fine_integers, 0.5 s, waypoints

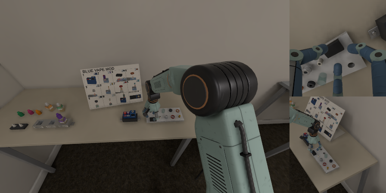R 492 141 904, -1 0 -100, 89 46 -1, 43, tips 0 -30 146, 26 14 147, -25 15 146. Camera 57 206 1498, 73 -3 -69, -4 -100 0
49166,14084,90412,-16282,-26812,100,4285,0,-2955,14623,2559,1449,14652,-2525,1487,14634

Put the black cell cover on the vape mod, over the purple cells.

48702,14103,88005,-15622,-27201,112,4267,0,-2961,14621,2511,1481,14643,-2536,1489,14629
